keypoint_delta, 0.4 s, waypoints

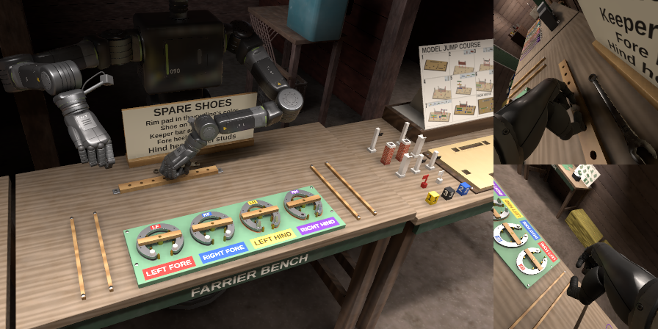R -311 619 816, 1 100 0, 70 0 -72, 10, tips 17 29 106, 17 65 108, 7 43 74, -10 40 66, -22 39 59. L -184 907 1147, -1 100 1, 91 0 41, 9, tips 18 -29 106, 18 -64 108, 7 -44 74, -10 -41 66, -21 -40 60. Base. Camera 920, 4 59 81, 100 -7 0

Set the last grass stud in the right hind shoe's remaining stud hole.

R500500500t500500500i500500500m500500500r500500500l500500500 L500500500493500497507500503t499496500i501507500m500500500r500500500l500500500 B500500500
